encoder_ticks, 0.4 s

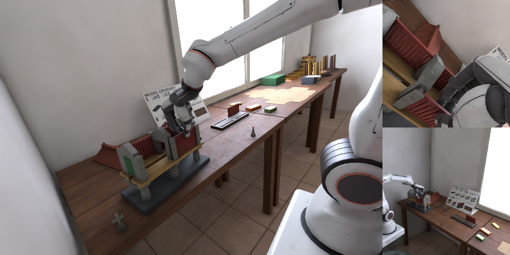R joints -10 -16 124 -39 42 14, 545 26 984, 5 -20 -98, 100 -2 6, 5, tips 21 51 176, 34 77 178, 9 78 177, -14 61 80, -31 59 72. Torso joints 387. Base. Camera 87 458 1255, 64 -67 -38, -75 -65 -13
1935,1868,3461,1602,2526,2209,5,21,51,176,34,77,178,9,78,177,-14,61,80,-31,59,72,387,0,0,2048

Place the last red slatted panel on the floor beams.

1934,1859,3431,1613,2567,2169,22,21,45,176,34,89,178,9,87,178,-14,59,88,-31,57,79,387,0,0,2048
